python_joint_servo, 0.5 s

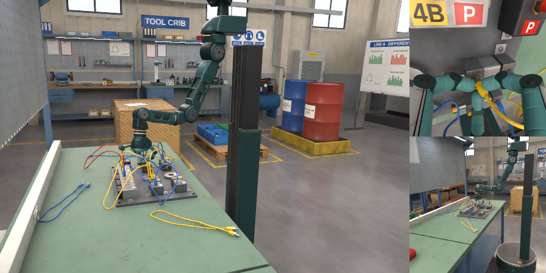R joints -21 20 81 11 -90 137, 449 120 916, -19 -36 -91, -39 -83 41, 13, tips 0 -13 135, 13 8 136, -13 8 136. Torso joints 816. Base. Camera 570 1611 1414, -27 -93 -24, -96 27 2
arm.servo_j([-0.361, 0.343, 1.418, 0.200, -1.569, 2.396])
arm.gripper.move(0.013)
arm.move_thumb(0.000, -0.013, 0.135)
arm.move_index(0.013, 0.008, 0.136)
arm.move_middle(-0.013, 0.008, 0.136)
torso.move(0.816)
base.move(0.000, 0.000, 0.000)

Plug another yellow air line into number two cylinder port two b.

arm.servo_j([-0.292, 0.257, 1.553, 0.323, -1.517, 2.337])
arm.gripper.move(0.016)
arm.move_thumb(0.000, -0.016, 0.137)
arm.move_index(0.015, 0.008, 0.136)
arm.move_middle(-0.015, 0.009, 0.136)
